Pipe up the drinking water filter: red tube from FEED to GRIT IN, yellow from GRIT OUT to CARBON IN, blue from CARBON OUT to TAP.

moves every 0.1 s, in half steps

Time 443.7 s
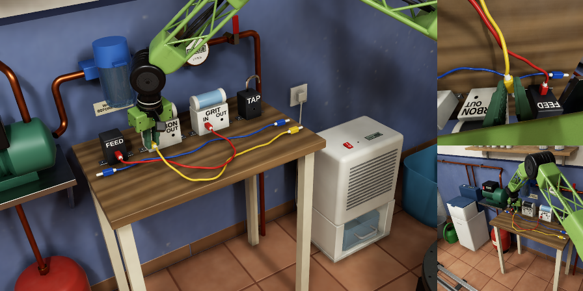C531 R437662513487598516424500435015e540534498

R522542546500530500500
R514532533500522500500
R505520518500512500500
hold
R500504500500502500500
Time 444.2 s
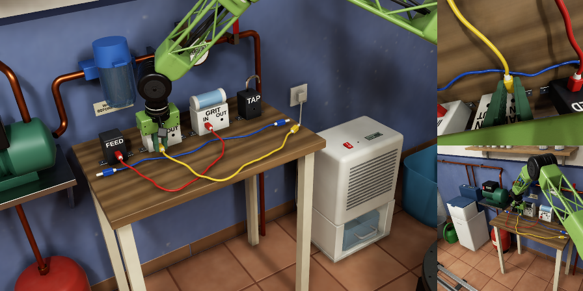C531 R441670522490598518412500452015e538538502

hold
R500500500
R499500502
R500500507502500501500
R501502513
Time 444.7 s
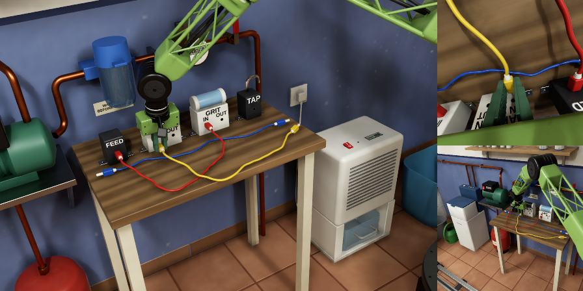C531 R441670522490598519412500453015e538538502

R501502517502500501500
R498502518
R492500519
R490500519
R490500519
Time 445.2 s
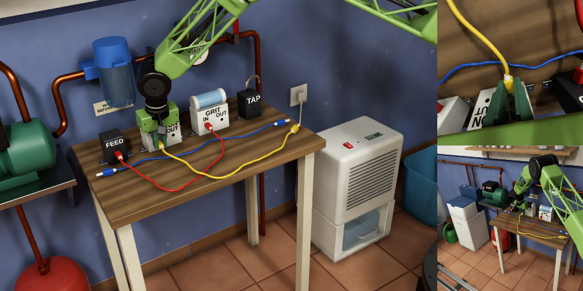C531 R440671527490598519412500453015e538539504

R490502522
R487502523
R490502519
R491502518
hold
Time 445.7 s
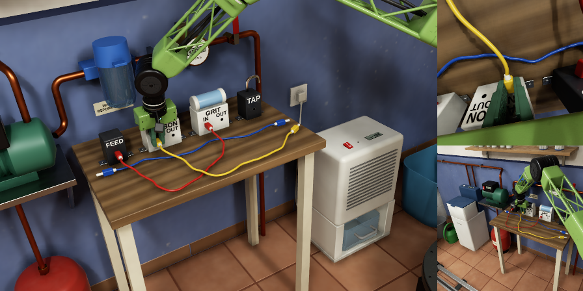C531 R438670529490598518412500453015e537541507

hold
R498502503
R501502498
R502502497
hold
hold
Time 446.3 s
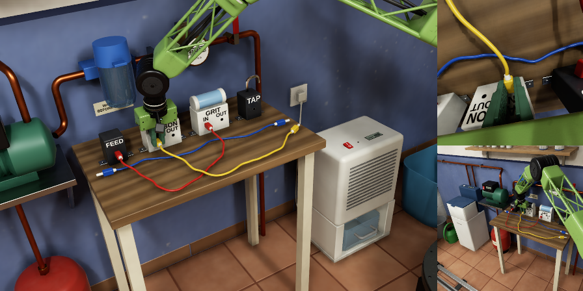C531 R438671530489598519412499453015e537540506

R502502501501500498516
hold
R503500499
hold
R502492497
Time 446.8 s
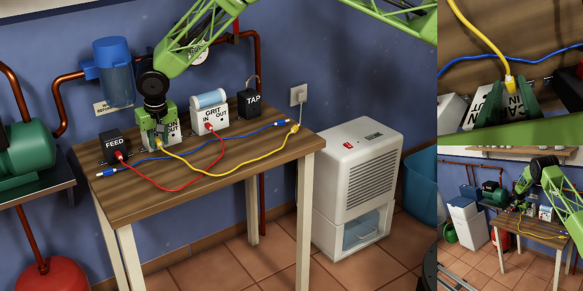C531 R439671529490598520412500453031e538540506

R504480493
R523460491500506500500
R547444490500518500500
R575444495500528500500
R594456502500530500500
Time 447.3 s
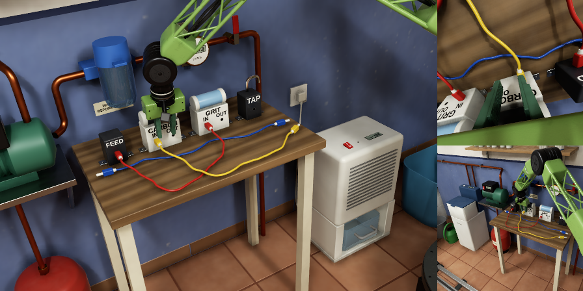C531 R448660527492597521407500463031e545528504

R606474510498532499500
R611484513498532499500
R612492516499532497500
R612496519499532497500
R613502522499534497500
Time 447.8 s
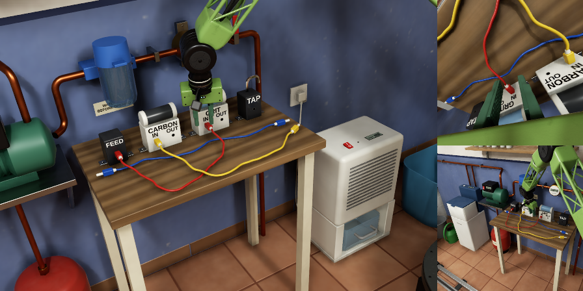C531 R477656531498598521400500492031e558511506

R612504523500534500500
R610506522500532500500
R612506523499532497500
R611508525499532497500
R609510524498532499500
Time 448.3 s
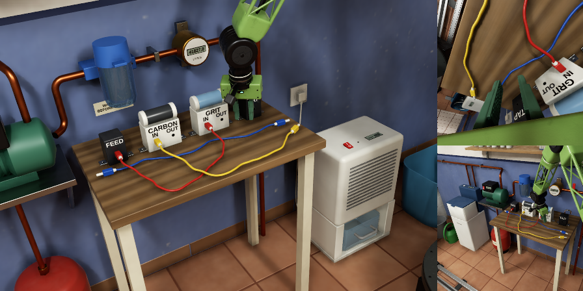C531 R507657537504598521402500522031e569500511

R609512524498532499500
R609514527499532497500
R603518525501532498500
R599524524500530500500
R578528520498524499500
